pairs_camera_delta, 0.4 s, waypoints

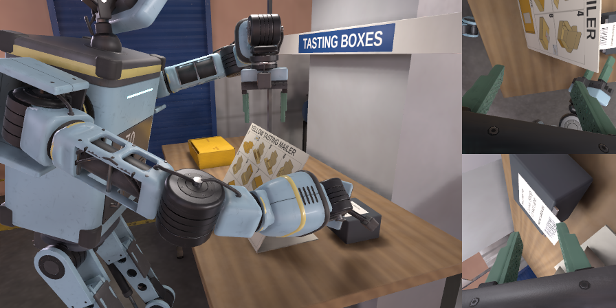R 291 143 825, 41 24 88, -33 94 -10, 41. L 87 -94 794, 4 95 31, 99 -1 -12, 80. Base. Camera 1326, -4 -95 -31

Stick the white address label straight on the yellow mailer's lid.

R: position x=-24 y=+25 z=+40 rotation rx=+13.0 ry=+1.6 rz=-1.1 grip=-5 | L: position x=+1 y=+0 z=+0 rotation rx=+0.1 ry=-0.1 rz=+0.2 | base forward=+0 left=+0 turn_left=+0.0
